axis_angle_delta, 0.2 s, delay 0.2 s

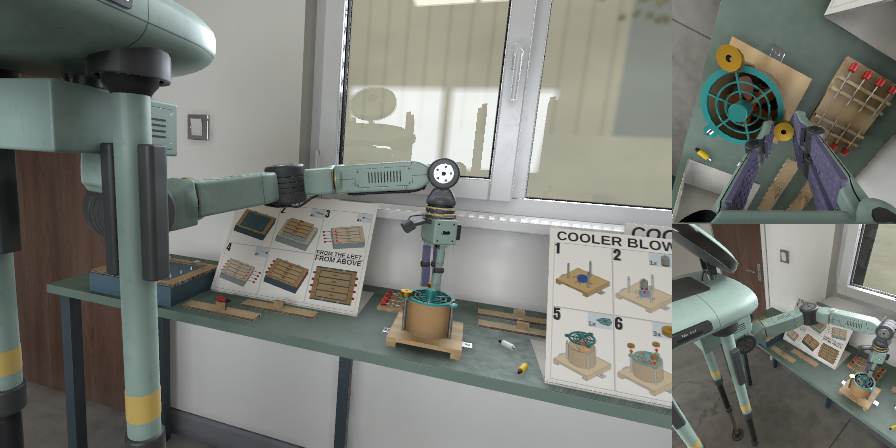R 613 -483 851, 0 0 -100, 90 43 0, 24. Base. Camera -302 -538 1114, 94 30 -16, 32 -95 6

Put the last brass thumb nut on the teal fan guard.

position: 0.0 0.0 0.3; rotation: -0.65 -0.52 0.56 0.1; gripper: 3.4
